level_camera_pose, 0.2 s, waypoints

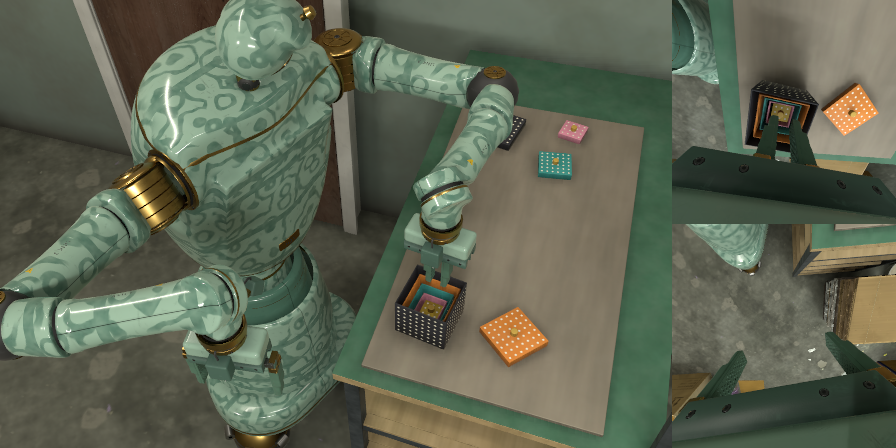R -208 932 530, 1 100 0, 98 -1 -21, 110. L 113 996 759, 0 100 -1, 88 -1 -47, 17. Camera 1121, -5 74 67, 100 7 0
R448733383501600500598499479110 L528749440500600499588499453017

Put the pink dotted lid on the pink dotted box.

L535747450500600499588499452019
